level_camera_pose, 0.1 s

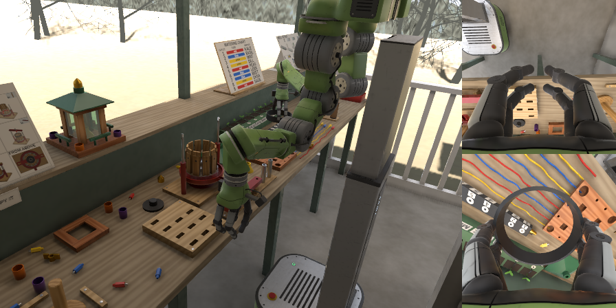R 294 597 1721, 0 100 0, 7 0 -100, 126, tips 19 -74 146, 18 72 147, -18 72 147, -18 -74 146. L 30 575 708, 0 100 0, -59 0 -81, 16, tips 18 16 146, 18 -16 147, -18 -15 147, -18 16 146. Base. Camera 785, 2 44 90, 100 -5 0
R573649680500600500507500400126t500500500i500500500m500500500r500500500 L507644427500600500441500419016t500500500i500500500m500500500r500500500 B500500500

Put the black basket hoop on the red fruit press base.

R573649680500600500508500400116t499530506i500450505m500449505r500552505 L508644427500600500441500419016 B500501500
